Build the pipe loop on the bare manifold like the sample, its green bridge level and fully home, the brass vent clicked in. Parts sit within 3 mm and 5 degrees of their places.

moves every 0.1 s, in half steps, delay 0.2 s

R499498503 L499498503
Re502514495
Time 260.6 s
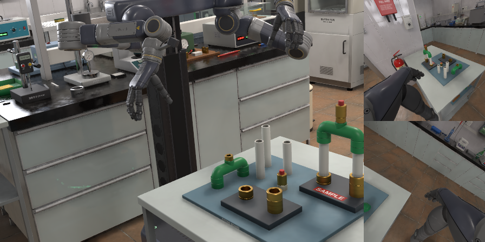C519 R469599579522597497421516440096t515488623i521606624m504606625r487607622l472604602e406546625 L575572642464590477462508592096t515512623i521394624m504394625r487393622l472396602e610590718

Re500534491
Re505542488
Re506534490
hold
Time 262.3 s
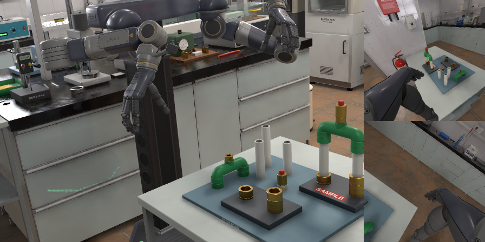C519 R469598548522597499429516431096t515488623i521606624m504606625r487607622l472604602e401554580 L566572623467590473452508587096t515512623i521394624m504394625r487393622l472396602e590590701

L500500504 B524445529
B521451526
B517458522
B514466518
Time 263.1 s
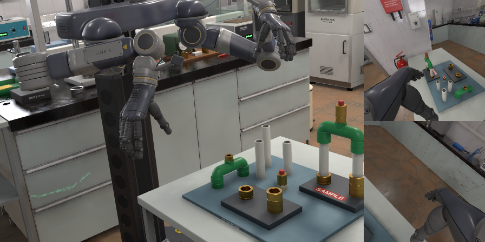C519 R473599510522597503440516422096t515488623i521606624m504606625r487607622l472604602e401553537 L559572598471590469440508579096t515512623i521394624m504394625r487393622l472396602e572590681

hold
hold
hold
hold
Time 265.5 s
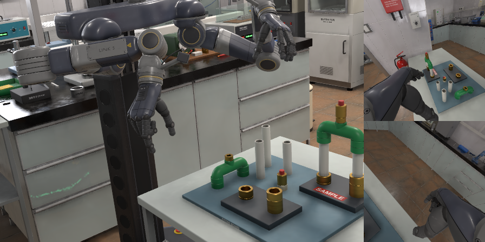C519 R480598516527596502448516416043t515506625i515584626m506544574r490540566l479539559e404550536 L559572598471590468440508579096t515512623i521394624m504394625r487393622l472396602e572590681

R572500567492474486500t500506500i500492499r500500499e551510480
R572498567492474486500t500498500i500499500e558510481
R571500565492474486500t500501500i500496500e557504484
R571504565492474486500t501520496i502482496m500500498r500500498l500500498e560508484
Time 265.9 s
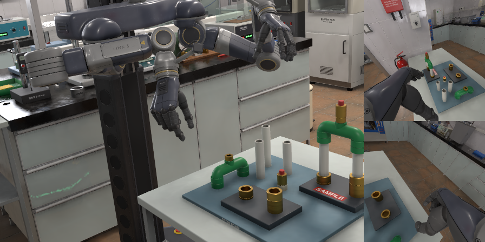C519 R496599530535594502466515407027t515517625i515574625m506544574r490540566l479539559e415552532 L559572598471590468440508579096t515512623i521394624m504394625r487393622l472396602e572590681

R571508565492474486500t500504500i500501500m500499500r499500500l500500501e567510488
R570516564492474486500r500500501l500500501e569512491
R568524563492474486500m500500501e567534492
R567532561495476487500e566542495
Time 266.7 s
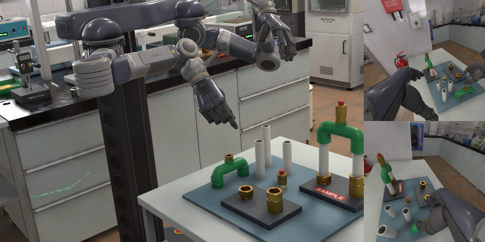C519 R528608557551585509507507400025t515519625i515575625m506543574r490540566l479539560e445561529 L559572598471590468440508579096t515512623i521394624m504394625r487393622l472396602e572590681

R548534544494482490500e545528511
R534524531495488491500e532518507
R521514520497492495500
R509506508499496498500
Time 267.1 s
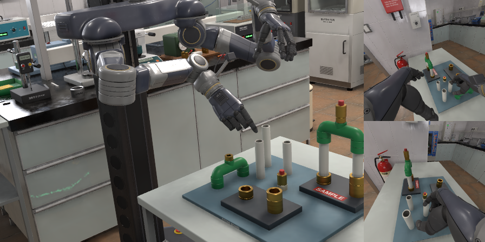C519 R540616568556582513521501402025t515519625i515575625m506544574r490540566l479539560e455567531 L559572598471590468440508579096t515512623i521394624m504394625r487393622l472396602e573590681

R500502504
hold
hold
hold
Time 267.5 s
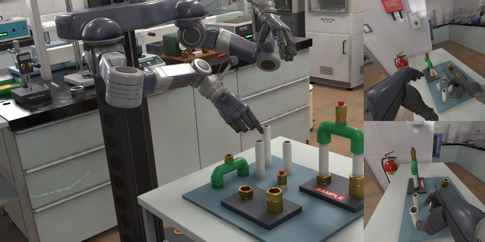C519 R543618570557581514524500403025t515519625i515575625m506544574r490540566l479539560e456568532 L559572598471590468440508579096t515512623i521394624m504394625r487393622l472396602e573590681

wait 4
R500504500
R503512501
R510526501
R517538502e512522505
R518542504499500498500e516522507
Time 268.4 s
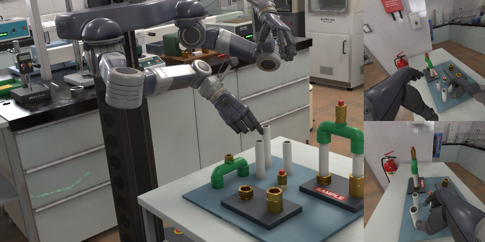C519 R543620570557581514524500403025t515519625i515575625m506544574r490540566l479539560e457570532 L559572598471590468440508579096t515512623i521394624m504394625r487393622l472396602e573590681

R516540505t500506500i500496500e517520509
R511530503t500507500i500495500
R506518503t500507500i500495500
R501508502t500506500i500495500
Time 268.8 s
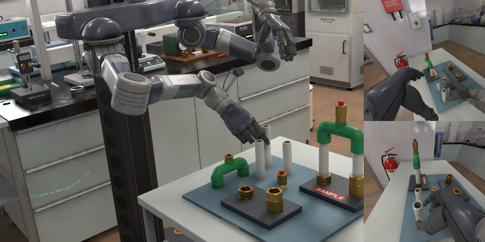C519 R548629570557581514524500403022t515521625i515573626m506543574r490540566l479539560e460574534 L559572598471590468440508579096t515512623i521394624m504394625r487393622l472396602e572590681

R498502501t500505500i500495500
Rt500505500i500495500
Rt500505500i500495500
Rt500499500i500494500
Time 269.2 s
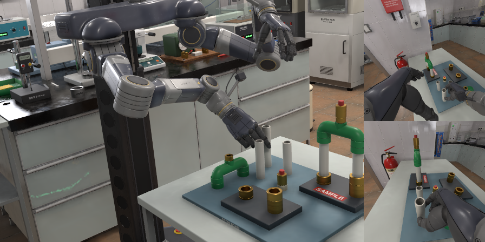C519 R548631571557581514524500403012t515528625i516567626m506543574r490540566l479539560e461575534 L559572598471590468440508579096t515512623i521394624m504394625r487393622l472396602e572590681

R498496501t500504499i500496499
R498486501t500509497i500493497m500500498r500500498l500500498
R498474501t501514496i501492497m500500497r500500497l501500497
R495450498i501491497m500500497e492470491
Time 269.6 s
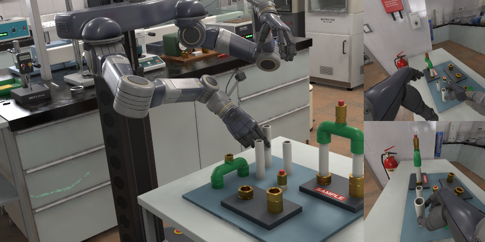C519 R548630571557581514524500403010t515529625i515564626m506544574r490540566l479539560e461575534 L559572598471590468440508579096t515512623i521394624m504394625r487393622l472396602e572590681

R484432495i502490497m500500497r500500497l501501497e483458487
R460428486m500500497r500500497e460456481
R436434476i502489497m500500497l500500498e433460478
R425442460m500500497r500500497l500500498e404462476
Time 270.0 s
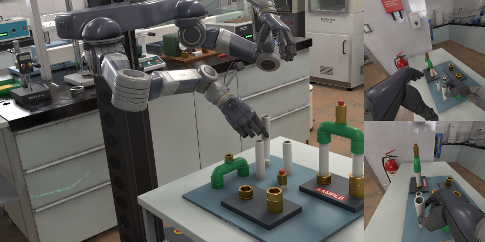C519 R546619570557581514524500403008t515531624i515564625m506544570r490540563l479539556e456567532 L560572598471590468440508579096t515512623i521394624m504394625r487393622l472396602e572590681

R426454445m500500497l500500498e384466482 Le501500502
R446478425t501512497m500500497r500500497l500501498e380482492
R466500407e392492504
R481514398m500500497r499501498l500501498e411498509
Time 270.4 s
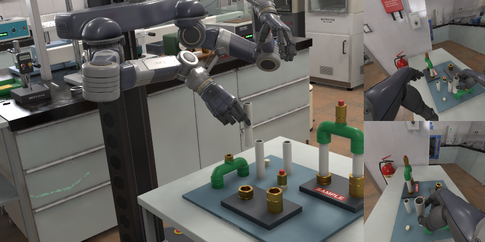C519 R531607560557581514524500403008t515531624i516564625m506544567r491540559l479540554e433560528 L559572598471590468440508579096t515512623i521394624m504394625r487393622l472396602e573590682

R489520396e430500510
R492522397e449504511
R491522402m500501499r500501499l500501499e464500509
R492522417e476506507
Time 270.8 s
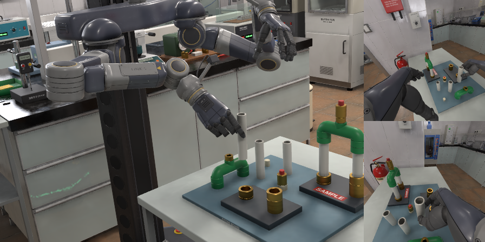C519 R527611537557581514524500403008t515531624i516564625m506544563r490541557l478541552e417560531 L559572598471590468440508579096t515512623i521394624m504394625r487393622l472396602e572589682

R493518435e486504503
R495520464t502511497r500502499
R498520488
R500514500500500500500
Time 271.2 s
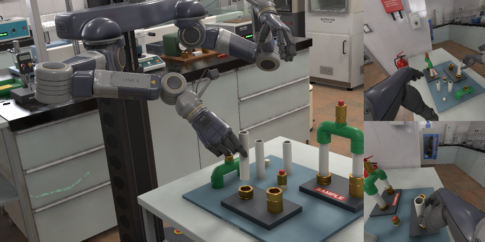C519 R526616520557581514524500403008t515531624i516565625m506545563r490541556l478542551e412561532 L559572598471590468440508579096t515512623i521394624m504394625r487393622l472396602e572589682

hold
R499500503
hold
hold
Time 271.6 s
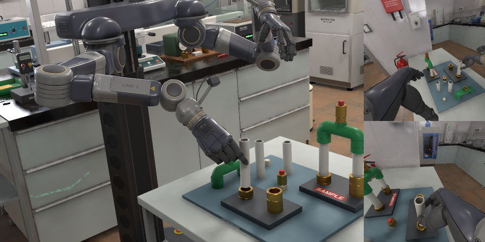C519 R526618519557581515524500403008t515531624i516564625m506545563r490543556l478542551e413563532 L559572598471590468440508579096t515512623i521394624m504394625r487393622l472396602e572590682

R496502505497500495500
R495506507495500491500
R497510506
R499512503
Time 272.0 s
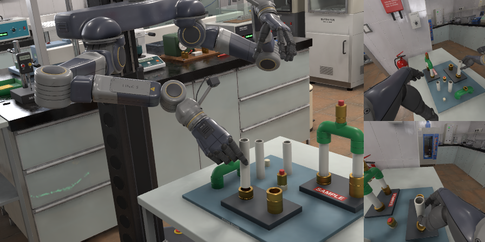C519 R525619519559580513524498403008t515531624i516564625m506545563r490543556l478542551e411566532 L559572598471590468440508579096t515512623i521394624m504394625r487393622l472396602e572590682

R499514503
R499514503
R498508501
hold
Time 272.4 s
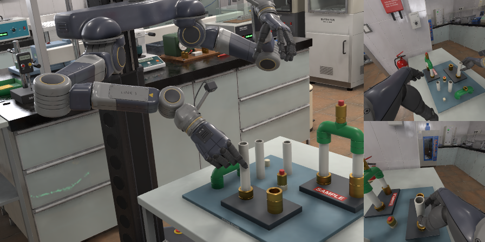C519 R525622520560579513524497403008t516531624i516564625m506545563r490543556l478542551e411570533 L559572598471590468440508579096t515512623i521394624m504394625r487393622l472396602e572590682

hold
R499504503e503500498
R499512503e506506499
R501514502e504512500
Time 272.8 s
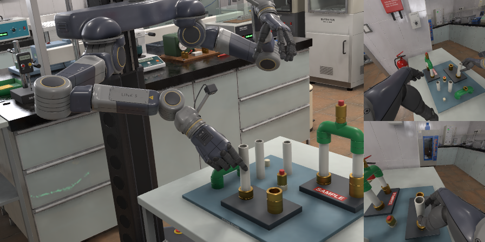C519 R525623520560579513524497403008t516531624i516564625m506545563r490543556l478542551e411570533 L559572598471590468440508579096t515512623i521394624m504394625r487393622l472396602e573590682

R498512501t501509498i501492498e503510501
R498508501t500503499i500497499
R498504501t500499500i500501500
Rt500498500i500502500
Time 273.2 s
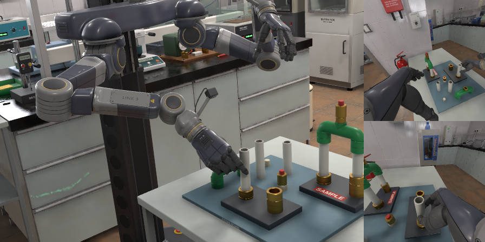C519 R525626520560579513524497403008t516531624i516565625m506545563r490543556l478542551e411572533 L559572598471590468440508579096t515512623i521394624m504394625r487393622l472396602e573590682

Rt499497500i500503500
Rt500496500i500504500
Rt500489500i500509500m500499505r500498504l500498504
Rt500491500i500507500m500499506r500499504l500499503
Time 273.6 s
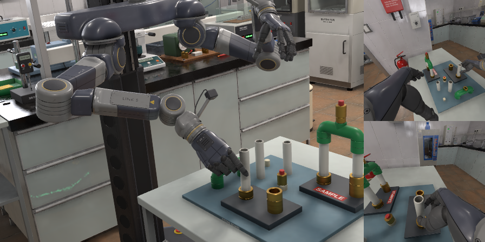C519 R525627520560579513524497403013t516528625i516567625m506545563r490543556l478542551e411572533 L559572598471590468440508579096t515512623i521394624m504394625r487393622l472396602e573590682

Rm500500506r500498507l501498506
Rm500500506l500500503
R499498503m500500505r500500504l500500503
Rm500499504r500500502l500500502
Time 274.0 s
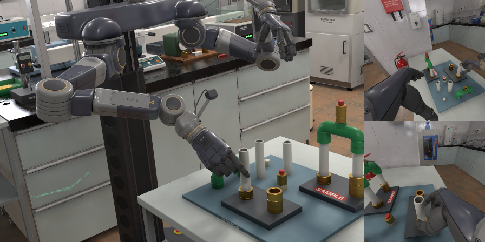C519 R525627520560579513524497403025t515519625i516575625m506544569r490541561l478540556e411572533 L559572598471590468440508579096t515512623i521394624m504394625r487393622l472396602e573590682

Rm500500502r500500502
hold
Rr500500502l501500501
R497494502
R491488500
R480472497l500499501
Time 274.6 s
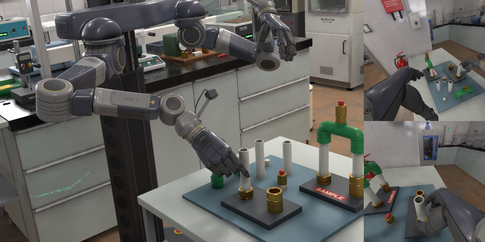C519 R525626520560579513524497403026t515519624i516575625m506544574r490541566l479540559e411572533 L559572598471590468440508579096t515512623i521394624m504394625r487393622l472396602e573590682

R472452495
R476432498e479434503
R491414505500496500500e495418503
R514416517499492503500e511418499
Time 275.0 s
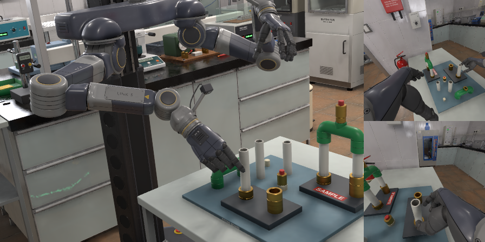C519 R521619519560579513524497403026t515519624i516575625m506544574r490541566l479539560e406563534 L559572598471590468440508579096t515512623i521394624m504394625r487393622l472396602e573590682

R538434534497484504500e536434494
R558458550498476505500e558454488
R572484558498472505500e563492481
R577504562498470505500e575524478
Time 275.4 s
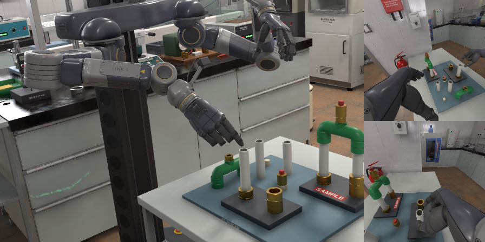C519 R526603524557580517533497406026t515519624i516575625m506544574r490541566l479539560e412549533 L559572598471590468440508579096t515512623i521394624m504394625r487393622l472396602e573590682

R574520562498470505500e577526482
R568536560498470505500e578520488
R564550556498472505500e576526492
R557552548497478504500e569528496
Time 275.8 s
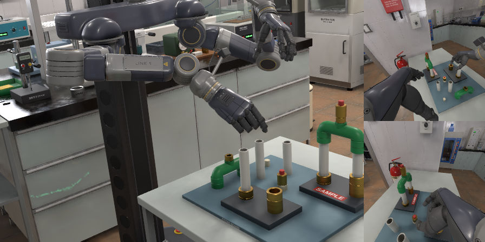C519 R542605537548583529553498415026t515519624i516575625m506544574r490541566l479539560e429553529 L559572598471590468440508579096t515512623i521394624m504394625r487393622l472396602e573590682

R548550540499482503500
R533540530499486503500
R520524519498492501500
R509512511500496500500
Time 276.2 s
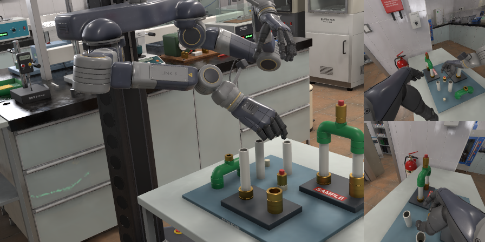C519 R554617548540585536567500425026t515519624i516575625m506544574r490541566l479539560e442559529 L560572598471590468440508579096t515512623i521394624m504394625r487393622l472396602e573590681

R501504506500498500500
R498500501
hold
hold
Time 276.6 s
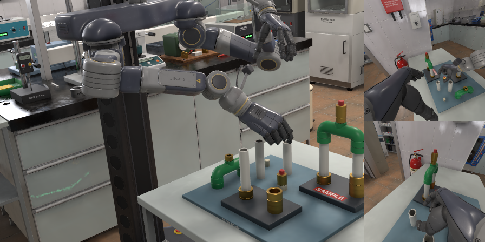C519 R556620549538585536569500428026t515519624i516575625m506544574r490541566l479539560e443560529 L559572598471590468440508579096t515512623i521394624m504394625r487393622l472396602e573590681

hold
R500504504
R504512507
R510522513
R516532516
R517538518e526530506
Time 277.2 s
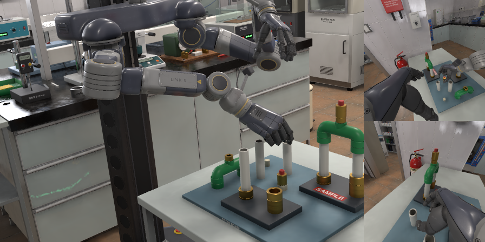C519 R557621550538585536569500428026t515519624i516575625m506544574r490541566l479539560e445562529 L559572598471590468440508579096t515512623i521394624m504394625r487393622l472396602e573590681

R514536517502500499500t500505500i500497500e525526507
R511526515i500496500
R505518509500500500500t499505500
R502506503t499505500i499496500
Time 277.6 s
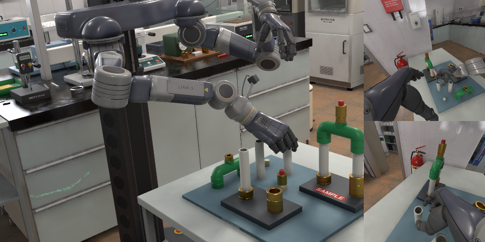C519 R560629554538585537569500428023t516521625i516574625m506544574r490541566l479539560e450568530 L559572598471590468440508579096t515512623i521394624m504394625r487393622l472396602e572590682

Ri499496500
Rt500504500i500496500
Rt500505500i500495500
Rt500505500i500495500
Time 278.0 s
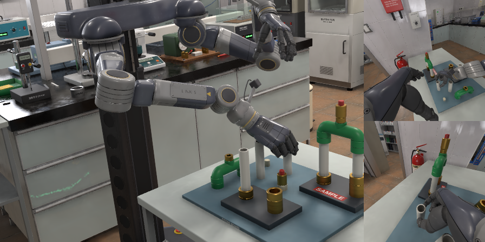C519 R561631554538585537569500428015t515526625i515569625m506544574r490541566l479539560e450569530 L559572598471590468440508579096t515512623i521394624m504394625r487393622l472396602e572590682

Rt500505500i500496500
R498496501t500501500i500499500
R498488501t501505498i501495498r500500499l500500499
R498474501t501509497i501491497m500500497r500500497l501500497
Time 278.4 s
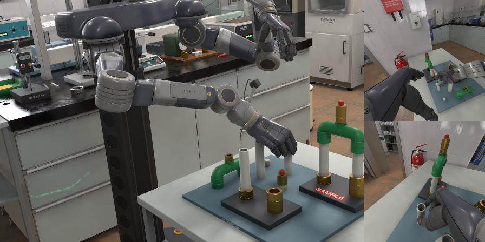C519 R561631554538585537569500428010t515530625i515566626m506544574r490541566l479539560e450569530 L559572598471590468440508579096t515512623i521394624m504394625r487393622l472396602e572590682

R496452497t501510497i501490497
R493436488t501510497m500500497r500500497l501501497e493452495
R485436465500502500500m500500497r500500497l501500497e479446496
R477444439500506500500i502490498m500500497e466452496
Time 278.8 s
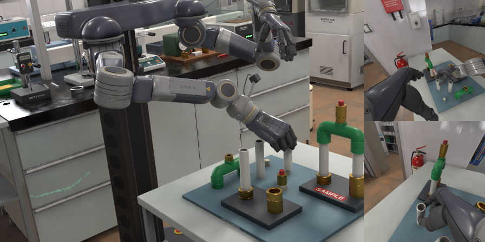C519 R561624554538585537569500428008t515531624i515564625m506544571r490541564l479539557e449563530 L559572598471590468440508579096t515512623i521394624m504394625r487393622l472396602e572590682

R470452423500508500500m500500497r500500497l500500498e454464496
R467458413500508500500m500500497r500500497l500500498e452474497
R464464408500508500500m500500497l500500498e455486498
R463478406500508500500i501490497m500500497r499501497l500501498e462502498
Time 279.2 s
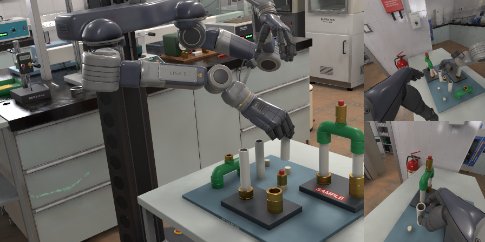C519 R556612539540585535566500425008t515531624i516564625m507544568r491540560l479539554e440554529 L560572598471590468439508579096t515512623i521394624m504394625r487393622l472396602e573589682

R465486405500508500500e467514498
R465494405500508500500m500501497e469520499
R464500408500510500500e477522499
R466498416499508498500t501510497r500501499l500501499e486522499
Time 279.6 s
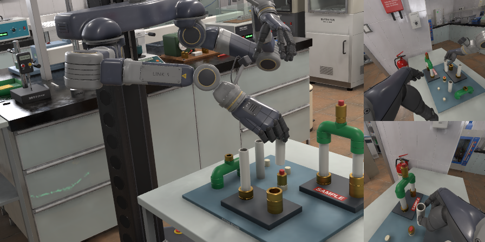C519 R548607518542585533561500421008t515531624i516564625m507544565r490541557l479540552e431556529 L559572598471590468440508579096t515512623i521394624m504394625r487393622l472396602e573590682

R474502434500506500500e493520499
R481506453498506501500e496514500
R490514478e500512500
R497518495
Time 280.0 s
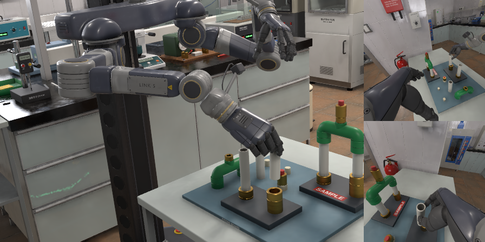C519 R542608501544585530556500417009t515531624i515564625m507545563r490542557l478541551e428559529 L559572598471590468440508579096t515512623i521394624m504394625r487393622l472396602e573590682

R499512503
hold
hold
hold
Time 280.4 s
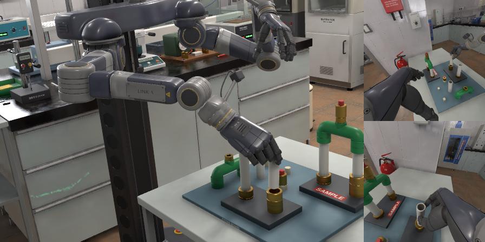C519 R541611499544585529556500417009t515531624i515564625m507545563r490542557l478541551e428561529 L559572598471590468440508579096t515512623i521394624m504394625r487393622l472396602e573590682

R497502504499500494500
R494508506499500489500
R494512506
R497512504
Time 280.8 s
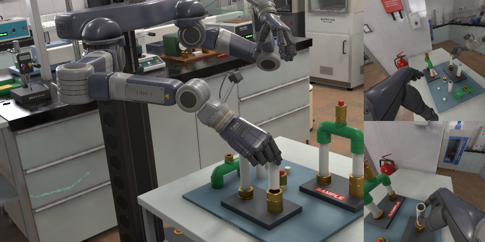C519 R541612500547583529556497417009t515531624i515564625m507545563r490542557l478541551e426563529 L559572598471590468440508579096t515512623i521394624m504394625r487393622l472396602e573590682

R500514504
R499512503
R498506501
R498502501
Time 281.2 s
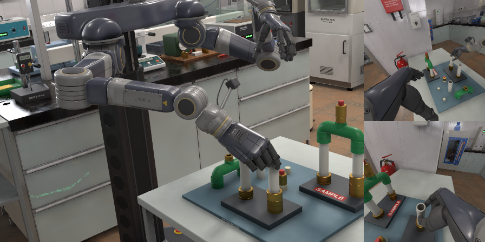C519 R541615500548583529556497417009t515531624i515564625m507545563r490542557l478541551e426565529 L559572598471590468440508579096t515512623i521394624m504394625r487393622l472396602e573590682

hold
R499498503
R499498503
R499504503
R499510503
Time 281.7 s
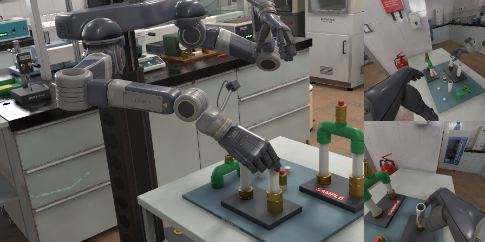C519 R541616500548583529556497417009t515531624i515564625m507545563r490542557l478541551e426565529 L559572598471590468440508579096t515512623i521394624m504394625r487393622l472396602e573590682

R499512503
R498512501t501507498i501492498r500501499
R498510501t500502499i500497499
Rt500499500i500501500r500499500
